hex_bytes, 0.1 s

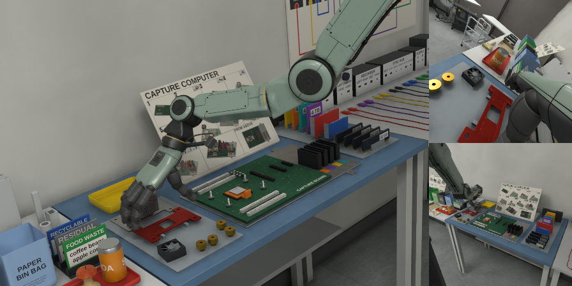R -199 646 1232, 0 100 0, -76 0 -65, 115, tips 20 -35 134, 27 147 134, 5 147 135, -16 148 130. Base. Camera 1493, -4 36 93, 99 11 0

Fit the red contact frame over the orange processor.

8017F885A800800800000800800800800800800800800800800800800800800800
